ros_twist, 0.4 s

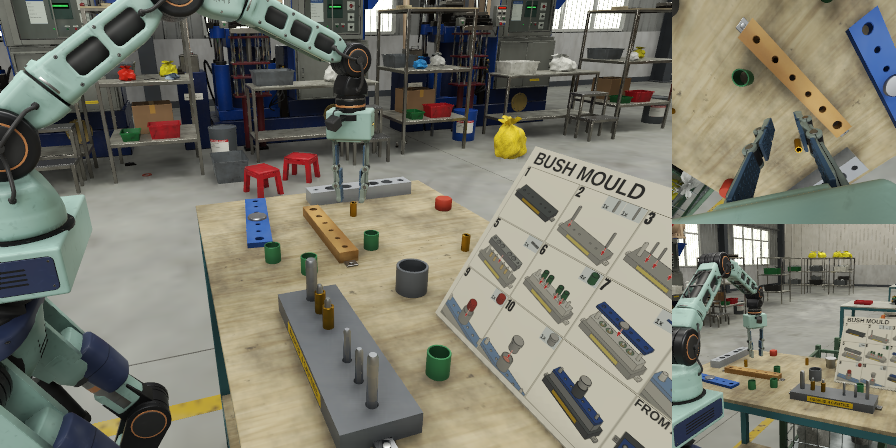R 642 100 93, 0 -1 -100, -86 50 -1, 37. Base. Camera 289 -852 431, 29 88 -38, 95 -32 -1

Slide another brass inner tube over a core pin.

twist: {linear: {x: 0.076, y: 0.164, z: -0.030}, angular: {x: 0.01, y: 0.00, z: 0.00}}
gripper: {position: 0.037}
cmd_vel: {linear: {x: 0.000, y: 0.000}, angular: {z: 0.000}}
